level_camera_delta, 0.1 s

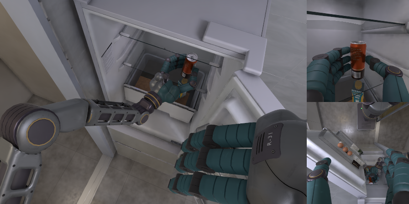R 182 361 28, 0 100 0, -93 0 37, 202, tips 0 -119 232, 37 116 235, 0 116 235, -37 116 235. L 214 787 626, 68 -6 73, 73 -1 -68, 52, tips 0 42 232, 37 -38 234, 0 -39 235, -37 -39 234. Camera 2126, 5 88 47, 100 -6 0

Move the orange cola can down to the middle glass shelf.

R500500500 L503508509500499500486t500488497i500506499m500507498r500505499
